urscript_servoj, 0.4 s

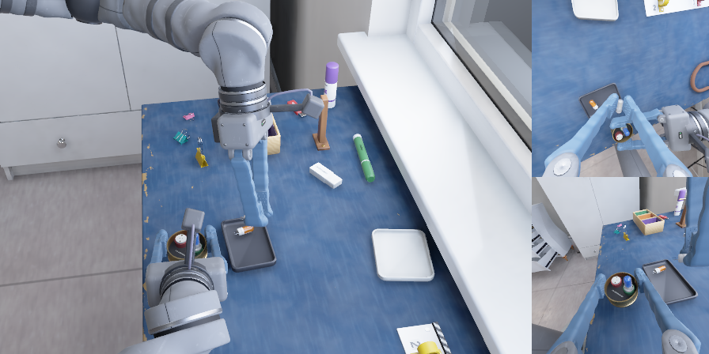R joints 31 35 -51 98 -96 58 -77, 476 18 43, 3 91 -42, 100 -4 -1, 55. L joints 69 22 -71 85 -133 96 4, 583 2 98, 5 -33 -94, -43 -86 27, 10. Camera 488 -600 713, 13 73 -67, 98 -17 0
servoj([0.5477, 0.6101, -0.8988, 1.7110, -1.6801, 1.0079, -1.3522]) # right
rq_move(142) # right
servoj([1.1967, 0.3778, -1.2394, 1.4775, -2.3159, 1.6828, 0.0632]) # left
rq_move(235) # left

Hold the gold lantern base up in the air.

servoj([0.6266, 0.5031, -0.7601, 1.4917, -1.3491, 1.3204, -1.6296]) # right
rq_move(162) # right
servoj([1.0965, 0.4862, -0.9486, 1.4453, -1.8406, 1.5958, -0.6986]) # left
rq_move(255) # left
